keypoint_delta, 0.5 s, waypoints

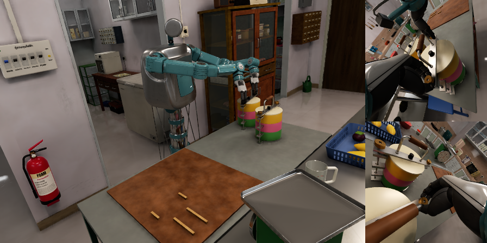R 335 517 1472, 0 100 0, -8 0 -100, 17, tips 14 31 124, 24 62 125, 7 63 125. L 450 517 1636, 0 100 0, 7 0 100, 17, tips 15 -31 124, 24 -63 125, 6 -62 125. Base. Camera 714, -4 38 92, 99 11 0

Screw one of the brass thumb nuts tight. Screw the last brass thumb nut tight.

R499499499500500485500500515t503509498i499497499m499496498 L499499500500500484500500513t500493498i499503499m500503499 B500500500
